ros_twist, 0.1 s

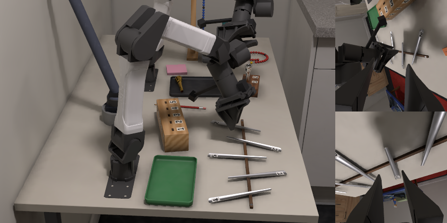R 358 -114 63, 48 -16 -86, 34 94 1, 36. L 323 85 199, -17 -80 -58, 41 47 -78, 55. Camera 269 -1410 815, -7 87 -48, 100 7 -1

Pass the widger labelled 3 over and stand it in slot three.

right_twist: {linear: {x: -0.006, y: 0.003, z: -0.108}, angular: {x: -0.02, y: 0.02, z: 0.04}}
right_gripper: {position: 0.036}
left_twist: {linear: {x: 0.000, y: 0.000, z: 0.000}, angular: {x: 0.00, y: 0.00, z: 0.00}}
left_gripper: {position: 0.055}
